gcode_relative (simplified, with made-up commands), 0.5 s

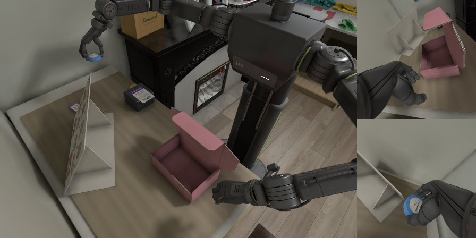R 509 -546 318, 6 16 -99, 94 -33 0, 48, tips 11 10 104, 18 71 105, 3 72 105, -10 67 102, -23 68 92. L 509 214 175, -12 -7 -99, -49 87 -1, 35, tips 12 -16 104, 17 -63 106, 3 -64 106, -11 -64 102, -23 -65 92. Base. Camera 824 305 824, -48 -49 -73, -73 69 2

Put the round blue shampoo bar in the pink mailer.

T1 G91 G1 X0.1 Y90.4 Z27.1 A-0.1 B-0.4 C19.9 S33.6
T1 M100 (thumb) 1.5 0.0 0.9
T2 G91 G1 X0.0 Y0.0 Z0.0 A0.0 B0.0 C0.0 S35.8
